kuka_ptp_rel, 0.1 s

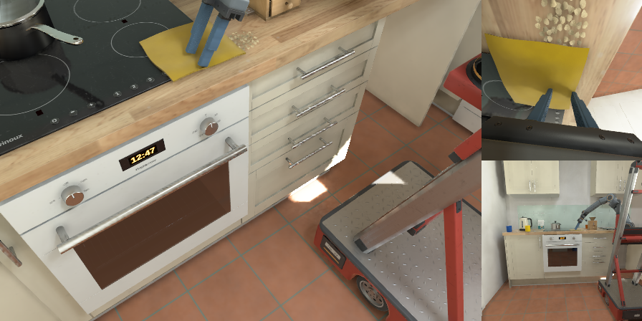R joints -45 26 94 30 41 -62, 515 566 936, 3 50 -87, -100 5 -1, 48. Torso joints 504. Camera -189 947 1515, 52 -37 -77, -59 -81 -1

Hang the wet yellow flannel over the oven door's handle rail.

PTP_REL {A1 -0.03, A2 0.10, A3 0.12, A4 0.12, A5 -0.20, A6 -0.13}
